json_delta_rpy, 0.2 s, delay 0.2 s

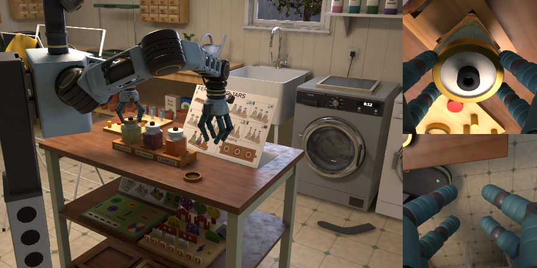R 475 -252 230, 0 0 -100, 39 -92 0, 22, tips 19 -19 131, 19 19 131, -19 19 131, -19 -19 131. L 367 338 140, 0 0 -100, -99 16 0, 56, tips 19 35 131, 19 -38 131, -19 -38 131, -19 35 131. Base. Camera -111 -1317 678, 42 84 -34, 89 -45 1

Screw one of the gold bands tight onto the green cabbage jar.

{"left": {"grip": 0.59, "thumb": {"thumb_x": 0.1, "thumb_y": 4.4, "thumb_z": 0.0}, "index": {"index_x": 0.0, "index_y": -4.5, "index_z": 0.1}, "middle": {"middle_x": 0.0, "middle_y": -4.4, "middle_z": 0.1}, "ring": {"ring_x": 0.0, "ring_y": 4.4, "ring_z": 0.1}}}
